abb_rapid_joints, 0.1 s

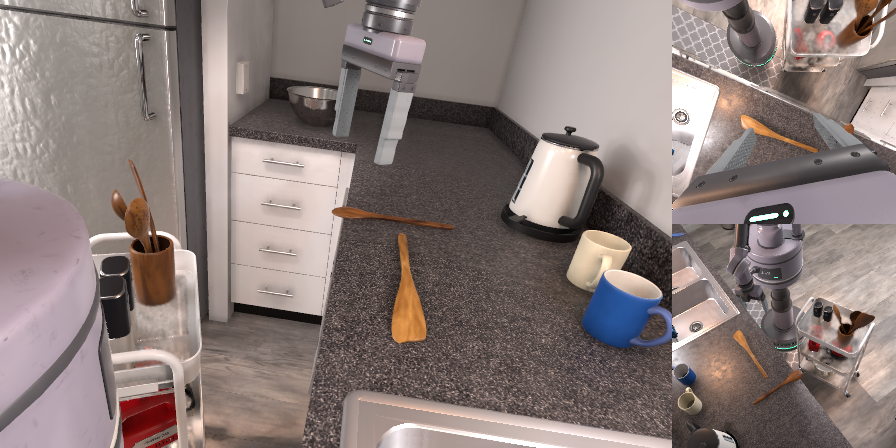R joints -2 34 90 -14 68 -11, 529 39 1165, -3 7 -100, 14 99 6, 98. Torso joints 302. Camera 118 -374 1318, 61 66 -44, 77 -63 12
MoveAbsJ [-2.4,33.8,89.6,-14.0,68.1,-11.0], vmax, fine, tool0;
g_MoveTo 98.0;
Set_torso [302.0];

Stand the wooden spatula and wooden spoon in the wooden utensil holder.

MoveAbsJ [1.5,36.7,87.5,-6.3,69.3,-6.6], vmax, fine, tool0;
g_MoveTo 91.6;
